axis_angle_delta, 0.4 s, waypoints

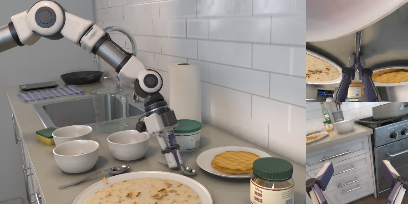R 571 -315 923, 85 52 -9, 50 -85 -16, 96. L 726 408 936, 38 -22 -90, 50 86 0, 6. Camera 997 -435 1313, -35 91 -23, 94 35 -5

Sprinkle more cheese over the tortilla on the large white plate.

right position: 0.0 0.0 0.0
left position: 0.0 0.0 -0.1; rotation: 0.78 0.38 -0.50 0.5; gripper: 2.2
